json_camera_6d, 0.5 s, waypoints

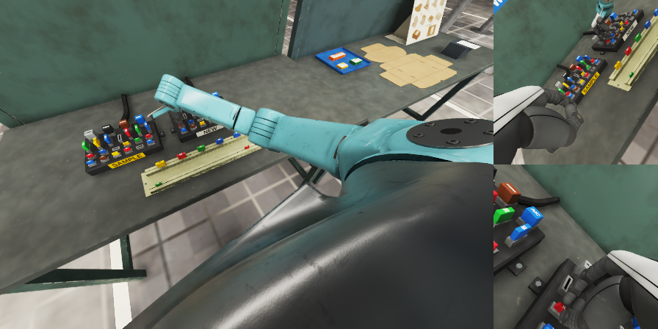R -263 -172 650, 0 48 88, -47 -78 42, 6, tips 15 35 124, 23 56 125, 6 56 125. L -428 162 240, 0 54 84, 21 82 -53, 0, tips 33 -78 95, 29 -110 121, 6 -40 64. Base. Camera 527, 0 -54 -84
{"right": {"position": [-0.263, -0.172, 0.650], "rotation": [-0.882, 0.412, -0.229, -0.471, -0.776, 0.419], "gripper": 0.006, "thumb": [0.015, 0.035, 0.124], "index": [0.023, 0.056, 0.125], "middle": [0.006, 0.056, 0.125]}, "left": {"position": [-0.428, 0.162, 0.240], "rotation": [0.977, -0.180, 0.116, 0.214, 0.822, -0.528], "gripper": 0.000, "thumb": [0.033, -0.078, 0.095], "index": [0.029, -0.110, 0.121], "middle": [0.006, -0.040, 0.064]}, "base": [0.000, 0.000, 0.000]}

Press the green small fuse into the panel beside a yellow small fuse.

{"right": {"position": [-0.282, -0.007, 0.554], "rotation": [-0.882, 0.398, -0.251, -0.470, -0.776, 0.420], "gripper": 0.014, "thumb": [0.015, 0.032, 0.124], "index": [0.024, 0.061, 0.126], "middle": [0.006, 0.061, 0.125]}, "left": {"position": [-0.428, 0.162, 0.240], "rotation": [0.977, -0.180, 0.116, 0.214, 0.822, -0.528], "gripper": 0.000, "thumb": [0.033, -0.078, 0.095], "index": [0.029, -0.109, 0.121], "middle": [0.005, -0.040, 0.064]}, "base": [0.000, 0.000, 0.000]}
